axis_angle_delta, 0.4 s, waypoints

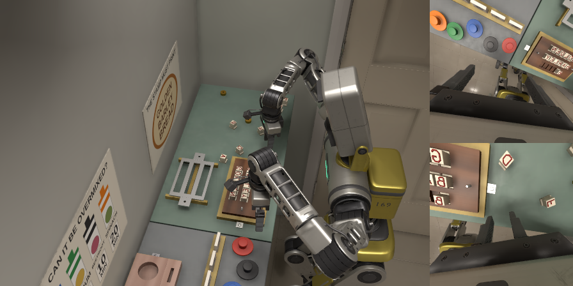R 298 -218 73, 0 0 -100, 29 -96 0, 35. L 325 229 242, 0 0 -100, 7 -100 0, 110. Base. Camera 345 1084 1382, 8 -70 -71, -99 -10 -2

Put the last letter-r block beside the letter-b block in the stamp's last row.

right position: -1.3 -7.6 0.0; rotation: 0.00 0.00 -1.00 36.6
left position: 0.0 0.0 0.0; rotation: 0.95 -0.31 -0.01 0.1
base: 0.0 0.0 0.0
